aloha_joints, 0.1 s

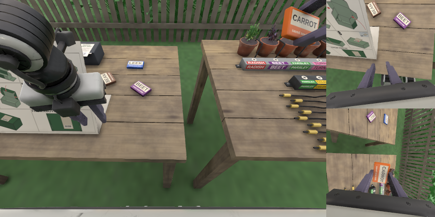R joints 140 68 -98 125 -87 89 -27, 447 -285 1140, 64 0 -76, 76 -12 64, 54. L joints 128 46 -119 134 -83 77 93, 362 196 926, 19 9 -98, 21 -98 -5, 40. Torso joints 300. Base. Head 0 53. Camera 145 0 1261, 61 0 -79, 0 -100 0
[2.239, 0.799, -2.071, 2.331, -1.441, 1.338, 1.627, 0.31, 2.439, 1.194, -1.707, 2.183, -1.512, 1.555, -0.470, 0.42, 0.300, 0.000, 0.000, 0.000, 0.000, 0.919]

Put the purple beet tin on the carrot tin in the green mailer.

[2.180, 0.624, -2.076, 2.196, -1.506, 1.310, 1.806, 0.38, 2.438, 1.195, -1.707, 2.184, -1.512, 1.554, -0.471, 0.35, 0.300, 0.000, 0.000, 0.000, -0.003, 0.918]
